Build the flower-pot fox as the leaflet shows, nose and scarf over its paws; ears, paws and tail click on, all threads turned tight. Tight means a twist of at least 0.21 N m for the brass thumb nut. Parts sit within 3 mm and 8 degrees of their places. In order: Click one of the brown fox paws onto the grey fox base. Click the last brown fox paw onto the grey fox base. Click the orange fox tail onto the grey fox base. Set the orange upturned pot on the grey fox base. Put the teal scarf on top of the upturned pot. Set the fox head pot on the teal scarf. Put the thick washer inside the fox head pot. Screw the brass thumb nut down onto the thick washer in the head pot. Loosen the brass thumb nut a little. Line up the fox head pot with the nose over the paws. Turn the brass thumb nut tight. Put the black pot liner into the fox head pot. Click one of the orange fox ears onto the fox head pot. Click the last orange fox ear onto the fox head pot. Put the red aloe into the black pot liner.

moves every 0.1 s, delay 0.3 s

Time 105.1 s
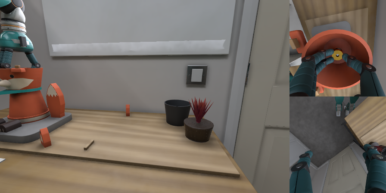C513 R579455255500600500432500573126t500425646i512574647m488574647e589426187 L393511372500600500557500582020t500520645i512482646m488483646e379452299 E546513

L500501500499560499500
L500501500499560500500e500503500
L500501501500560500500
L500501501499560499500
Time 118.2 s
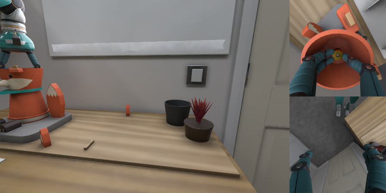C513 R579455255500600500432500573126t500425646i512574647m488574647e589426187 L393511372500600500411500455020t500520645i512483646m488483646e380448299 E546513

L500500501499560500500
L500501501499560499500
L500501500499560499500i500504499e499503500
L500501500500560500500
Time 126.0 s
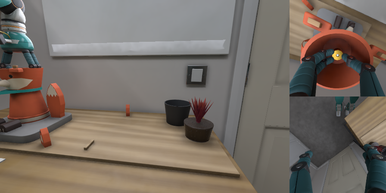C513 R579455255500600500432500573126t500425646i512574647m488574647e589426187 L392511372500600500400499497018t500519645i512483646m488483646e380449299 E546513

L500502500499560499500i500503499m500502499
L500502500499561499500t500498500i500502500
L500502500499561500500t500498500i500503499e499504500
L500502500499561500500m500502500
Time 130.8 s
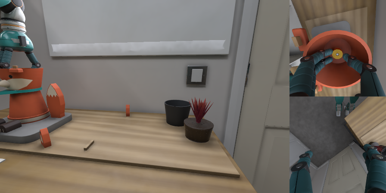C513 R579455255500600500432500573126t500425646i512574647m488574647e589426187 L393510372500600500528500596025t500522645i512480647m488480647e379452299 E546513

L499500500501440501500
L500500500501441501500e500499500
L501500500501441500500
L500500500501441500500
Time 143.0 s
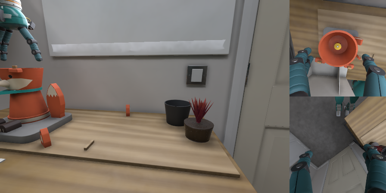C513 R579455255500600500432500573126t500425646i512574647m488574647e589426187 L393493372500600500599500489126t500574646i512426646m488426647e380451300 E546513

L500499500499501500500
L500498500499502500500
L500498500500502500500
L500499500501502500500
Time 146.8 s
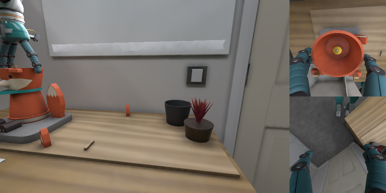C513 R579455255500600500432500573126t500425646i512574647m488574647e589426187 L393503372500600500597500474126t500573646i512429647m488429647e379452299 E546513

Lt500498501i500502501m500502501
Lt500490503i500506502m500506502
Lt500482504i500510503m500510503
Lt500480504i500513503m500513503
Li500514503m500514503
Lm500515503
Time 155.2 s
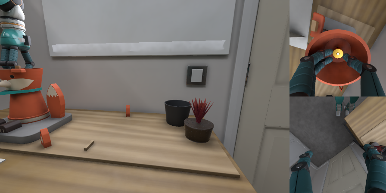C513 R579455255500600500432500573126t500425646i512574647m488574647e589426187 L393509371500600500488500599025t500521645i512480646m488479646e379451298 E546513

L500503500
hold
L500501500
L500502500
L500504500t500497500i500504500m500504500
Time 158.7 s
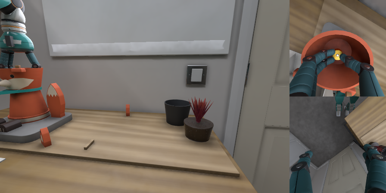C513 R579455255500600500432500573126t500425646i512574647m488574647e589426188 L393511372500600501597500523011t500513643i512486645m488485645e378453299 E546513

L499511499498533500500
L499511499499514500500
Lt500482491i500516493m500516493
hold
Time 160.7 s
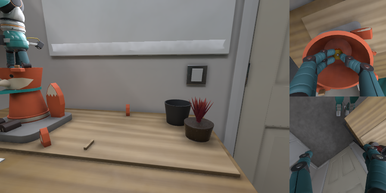C513 R579454255500600500432500573126t500425646i512574647m488574647e589426187 L393510371500600500587500450011t500514643i512485646m488485645e378454298 E546513

hold
hold
L501488500
L501475501
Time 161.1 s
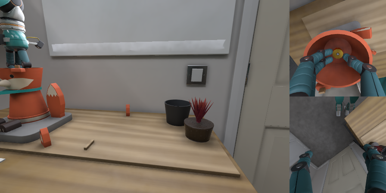C513 R579455255500600500432500573126t500425646i512574647m488574647e589426187 L393510371500600500587500450025t500522645i512479646m488480647e378454298 E546513

L502470500
L506470500t500504500i500496500m500495500
L515474501t500512500i500487500m500487500
L525481501t500520500i500479500m500479500
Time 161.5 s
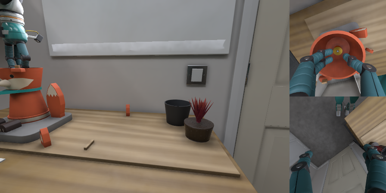C513 R579455255500600500432500573126t500425646i512574647m488574647e589426187 L393501371500600500587500450025t500522646i512480646m488480646e379453299 E546513

L537491501t500525500i500474500m500474500
L546499502t500528500i500472500m500472500
L554504502t500526500i500475500m500474500
L559508502
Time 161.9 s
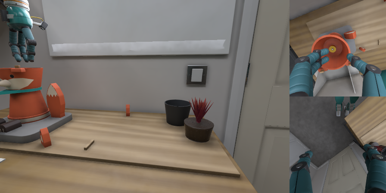C513 R579455255500600500432500573126t500425646i512574647m488574647e589426187 L401493372500600500587500450053t500536646i512466647m488466647e381451301 E546513

L558511501t500509499i500491499
L555513501
L553514501
L553515502
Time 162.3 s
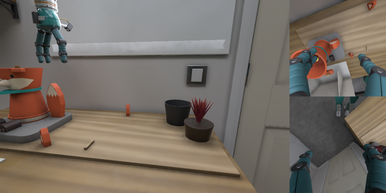C513 R579455255500600500432500573126t500425646i512574647m488574647e589426187 L428495372499600500586501450110t500564646i512437647m488437647e389450310 E546513

L553515502
L554516501e530499520
L556516501e534497520
L557516501
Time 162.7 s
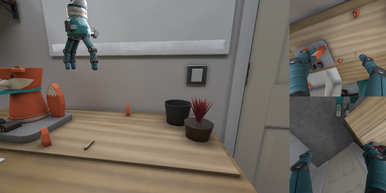C513 R579455255500600500432500573126t500425646i512574647m488574647e589426187 L451502372499600500587500450112t500565645i512436646m488436647e400449319 E546513

L556517501
L554517502
L553516502
L553516501
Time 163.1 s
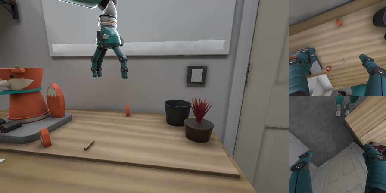C513 R579455255500600500432500573126t500425646i512574647m488574647e589426187 L472508372499600499587500450112t500565645i512436646m488436647e412449326 E546513

L553515501e547505510
L553515501
L555516501
L556516501
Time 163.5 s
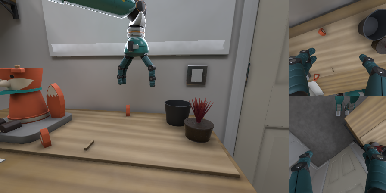C513 R579455255500600500432500573126t500425646i512574647m488574647e589426187 L496515372499600499587500450112t500565645i512436646m488436647e431452333 E546513

L550515500
L541513500
L530509501
L521506501
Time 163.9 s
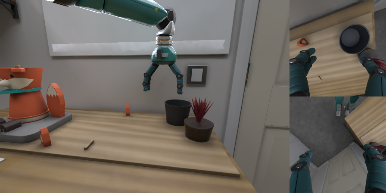C513 R579455255500600500432500573126t500425646i512574647m488574647e589426187 L522522373499600499587500450112t500565645i512436646m488436647e459457334 E546513

L510503500
L503502500
hold
hold
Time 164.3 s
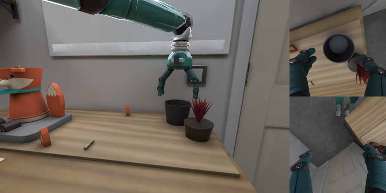C513 R579455255500600500432500573126t500425646i512574647m488574647e589426187 L532525373499600499587500450112t500565645i512436646m488436647e469461332 E546513

L500510501
L501520502501500500500t500494500i500505500m500503499
L501521502m500504499
L500513501i500505500m500504500
L500507500t500499501i500502501m500501501
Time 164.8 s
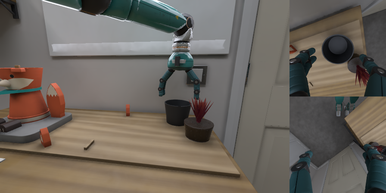C513 R579455255500600500432500573126t500425646i512574647m488574647e590426187 L532528373500600500587500450112t500565645i512436646m488436647e471463332 E546513

Lt500495501i500505501m500504501
Lt500502500i500502500m500501500
Lt500497500i500505500m500505500
Lt500493501i500507501m500507501
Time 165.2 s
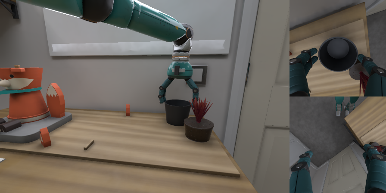C513 R579455255500600500432500573126t500425646i512574647m488574647e589426187 L532533374500600501587501450103t500560645i512441646m488440647e471465332 E546513

Lt500486501i500511501m500512501
Lt500487501i500510501
Lt500487500i500511500m500510500
Li500511500
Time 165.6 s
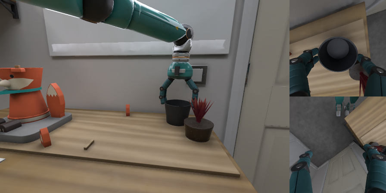C513 R579455255500600500432500573126t500425646i512574647m488574647e589426187 L532533373500600501587501450093t500556646i512446647m488446648e471465332 E546513

Lt500487500i500512500m500510500
Li500511500
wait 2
L500498500
L499489500
L496480500
L486477500
L473477499
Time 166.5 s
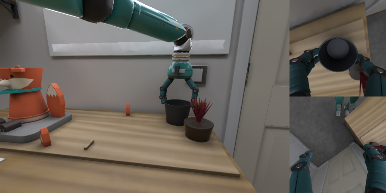C513 R579455255500600500432500573126t500425646i512574647m488574647e589426187 L532532373500600501587501450092t500556646i512447647m488447647e471465332 E546513

L459475500
L449475500
L445475499e445480499
L444475499e447482495
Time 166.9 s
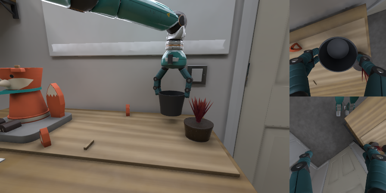C513 R579455255500600500432500573126t500425646i512574647m488574647e589426187 L521521373500600501587501450092t500556646i512447647m488447647e458457334 E546513

L445475499499500500500
L445476499
L445475499
L444475499
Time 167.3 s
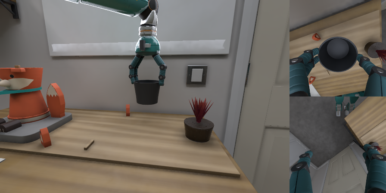C513 R579455255500600500432500573126t500425646i512574647m488574647e589426187 L500512373500600501587500450092t500556646i512447647m488447647e439451334 E546513

L444475499
L444476499
L444476499
L445475499
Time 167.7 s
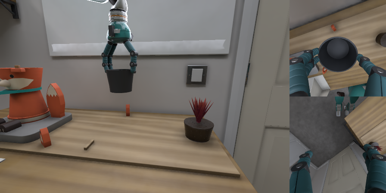C513 R579455255500600500432500573126t500425646i512574647m488574647e589426187 L475501373500600501587500450092t500556646i512447647m488447647e419448328 E546513

L445475499
L444476499
L444476498
L444477499
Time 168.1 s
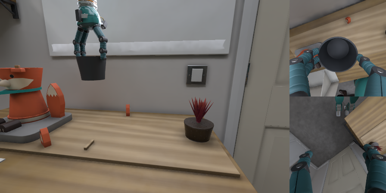C513 R579455255500600500432500573126t500425646i512574647m488574647e589426187 L451490373501600501586500450092t500556646i512447647m488447647e403447320 E546513

L444480499
L442485498
L441491498499500501500
L443495499e489506490
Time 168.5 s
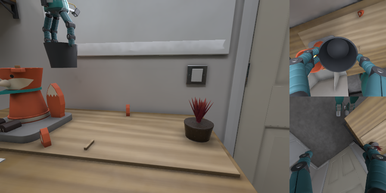C513 R579455255500600500432500573126t500425646i512574647m488574647e589426187 L426481373501600501586500450092t500556646i512447647m488447647e392449313 E546513

L451502499e490505491
L463509499500500500500e491501490
L476516499
L489519500
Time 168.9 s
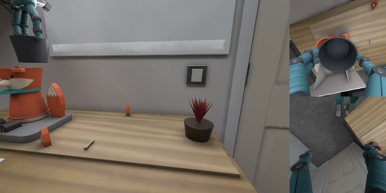C513 R579455255500600500432500573126t500425646i512574647m488574647e589426187 L402477372501600500586499450092t500556646i512447647m488447647e386450308 E546513

L496519500
L499516500
L500509500
hold
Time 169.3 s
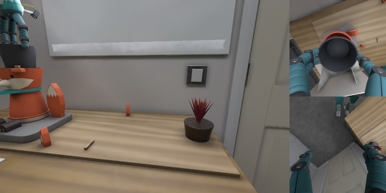C513 R579455255500600500432500573126t500425646i512574647m488574647e589426187 L392485372500600500586499450092t500556646i512447647m488447647e382451304 E546513

hold
hold
L501504499
L502510498
L501514499
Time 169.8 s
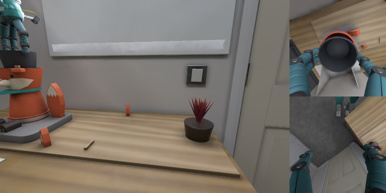C513 R579455255500600500432500573126t500425646i512574647m488574647e589426187 L392488372500600500586500450092t500556646i512447647m488447647e381452302 E546513

L500516500
L500514500
L500511500
L500508500
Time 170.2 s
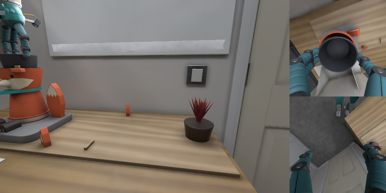C513 R579455255500600500432500573126t500425646i512574647m488574647e589426187 L393493372500600500586500450092t500556646i512447647m488447647e380452301 E546513

L500506500
L500503500
hold
hold
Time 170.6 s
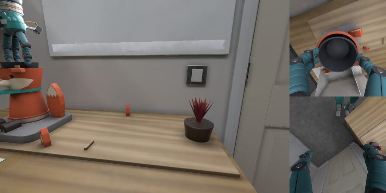C513 R579455255500600500432500573126t500425646i512574647m488574647e589426187 L393497372500600500586499450092t500556646i512447647m488447647e379452300 E546513

Lt500490500i500508500m500507500
Lt500497500i500503500m500502500
Lt500501500i500499500m500499500
Lt500502500i500498500m500498500
Lt500503500i500497500m500497500
Lt500503500i500496500m500496500
Lm500497500
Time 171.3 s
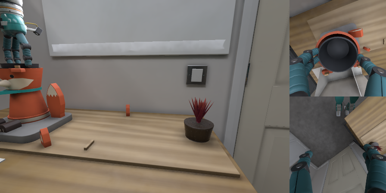C513 R579455255500600500432500573126t500425646i512574647m488574647e589426187 L393498372500600500586499450096t500558646i512445647m488445647e379452300 E546513

hold
Li500498500
Lm500499500
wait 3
L500490500
L501480500500499500500
L507480502500491500500
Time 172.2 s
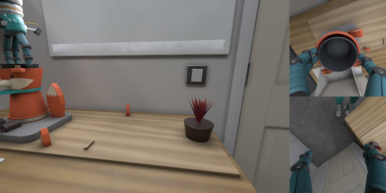C513 R579455255500600500432500573126t500425646i512574647m488574647e589426187 L393498372500600500586499450103t500561646i512441647m488441647e379452300 E546513

L515485504500481501500t500495500i500503500m500502500
L524491506500473501500t500487500i500511500m500510500e508501510
L530496507501468501500
L533499509501466501500t500491500i500511500m500510500
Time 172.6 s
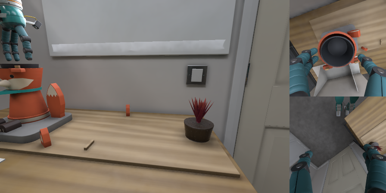C513 R579455255500600500432500573126t500425646i512574647m488574647e589426187 L395491372500600500591500458103t500561646i512441647m488441647e382451302 E546513

L533502509500465501500t500496500i500511500m500510500
L533505508500465500500t500497500i500511500m500511500
L532507508500465500500t500495500i500511500m500511500
L531509508500465501500t500493500i500512500m500511500
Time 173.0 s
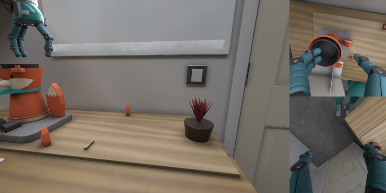C513 R579455255500600500432500573126t500425646i512574647m488574647e589426187 L406489375499600500600501498081t500549646i512451647m488451647e385451306 E546513

L531511508500465501500t500492500i500512500m500512500
L531513508500465501500t500490500i500512500m500512500
L530516508500465500500t500488500i500506500m500506500
L528518507500466500500t500488500i500505500m500506500
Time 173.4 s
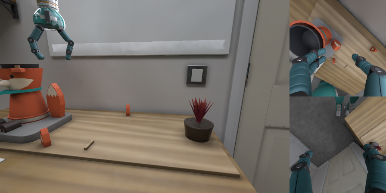C513 R579455255500600500432500573126t500425646i512574647m488574647e589426187 L420492378498600499587502549064t500544646i512464647m488463647e391449313 E546513

L527519506500465500500t500499499i500502499m500503499
L527519507500465500500t500496499i500506499m500508499
L526519507500465500500t500499500i500501500m500502500
L526520507500465500500t500492499i500504499m500504499e518501510
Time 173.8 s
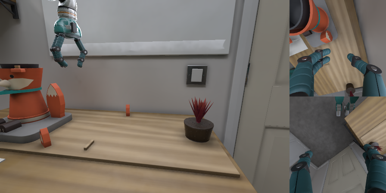C513 R579455255500600500432500573126t500425646i512574647m488574647e589426187 L435500382498600497546503589039t500530646i512475647m488474647e400450320 E546513

L527520507500465500500t500498500i500498500m500498500
L528519507500465500500t500498500i500501500m500501500
L526520506500466500500t500499501i500498501m500498501
L526519507500466500500m500499500
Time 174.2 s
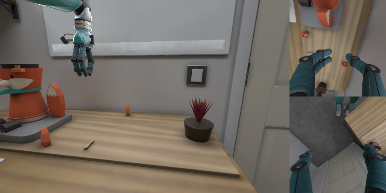C513 R579455255500600500432500573126t500425646i512574647m488574647e589426187 L445507384500600496501504600034t500528645i512477646m488478647e406451323 E546513

L527519507500465499500
L527520506500465499500m500499500
L526520506500465499500
L526520506500465500500
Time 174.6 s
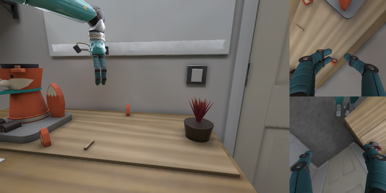C513 R579455255500600500432500573126t500425646i512574647m488574647e589426187 L457515387502600496451505587032t500526646i512477647m488477647e414453328 E546513

L527519507500465499500e522503507
L527519507501466499500e522504507
L527518506501467499500
L522517505500471499500
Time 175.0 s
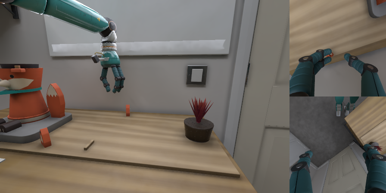C513 R579455255500600500432500573126t500425646i512574647m488574647e589426187 L470525390505600497411506545032t500525646i512477647m488476647e425456333 E546513

L517513504500477499500
L509507502501487500500
L503502501
hold
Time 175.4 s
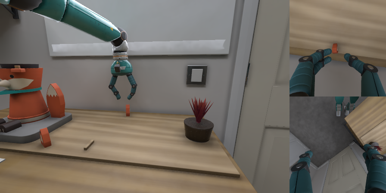C513 R579455255500600500432500573126t500425646i512574647m488574647e589426187 L480532392507600499400507505032t500525646i512477647m488476647e432459335 E546513

hold
L500511500499499500500
L500521500499498500500
L500525500
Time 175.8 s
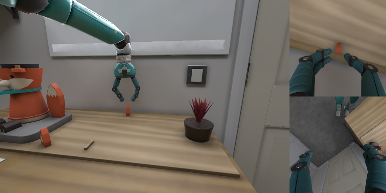C513 R579455255500600500432500573126t500425646i512574647m488574647e589426187 L482534393507600501400507493032t500525646i512477647m488476647e434459335 E546513

L500523501500499499500t500496500i500504500m500504500
L500519500t500493498i500505499m500505499
L500513500t500496500i500504500m500503500
Lt500493498i500506498m500506498
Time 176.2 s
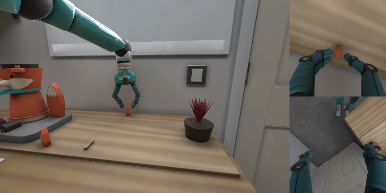C513 R579455255500600500432500573126t500425646i512574647m488574647e589426187 L482542393507600500401507491032t500525646i512477647m488476647e435463336 E546513

L500501500t500487495i500511496m500511496
Lt500498500i500504500m500503500
Lt500502502i500499502m500498502
Lt500493498i500505499m500505499
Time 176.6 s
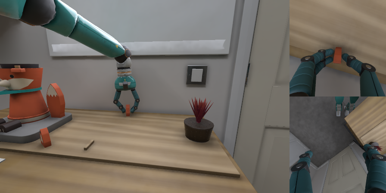C513 R579455255500600500432500573126t500425646i512574647m488574647e589426187 L482547393508600500401508491019t500518644i512482646m488482646e436466336 E546513

Lt500478490i500516493m500516493
Lt500469482i500525488m500525488
Lt500472484
Lm500523490
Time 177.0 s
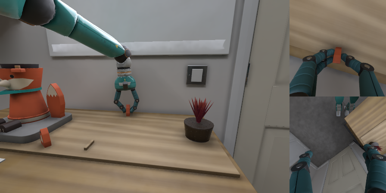C513 R579455255500600500432500573126t500425646i512574647m488574647e589426187 L482547393508600500401508491013t500514644i512485646m488484646e436466336 E546513

hold
hold
L499490500500501500500
L497479499500504501500
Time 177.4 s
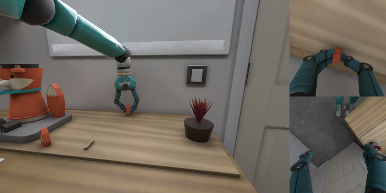C513 R579455255500600500432500573126t500425646i512574647m488574647e589426187 L482547393508600500401508491010t500512643i512486645m488485645e436466336 E546513

L488472496500509500500
L478471492500514500500
L466468490500518500500
L459465487499522500500
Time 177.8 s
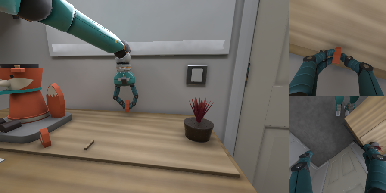C513 R579455255500600500432500573126t500425646i512574647m488574647e589426187 L481541393507600500400507495010t500512643i512486645m488486645e434463336 E546513

L454465486499523500500
L454465486500523500500
L454466485499523501500
L455465485499523501500
